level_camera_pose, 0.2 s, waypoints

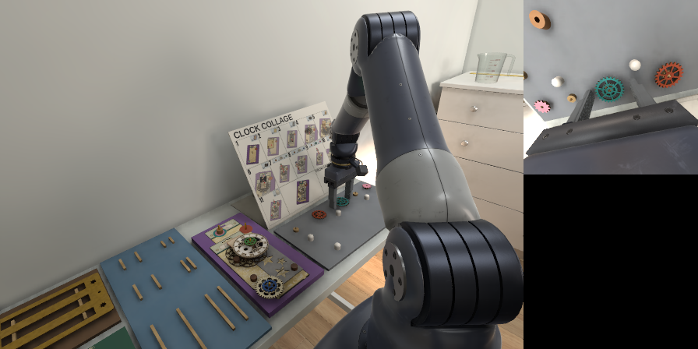R 211 511 788, 0 100 0, -77 0 -64, 66. Base. Camera 537, -3 46 89, 100 7 0
R553628447500600500423500436066 B500500500

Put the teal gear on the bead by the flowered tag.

R553628447501600500423501436016
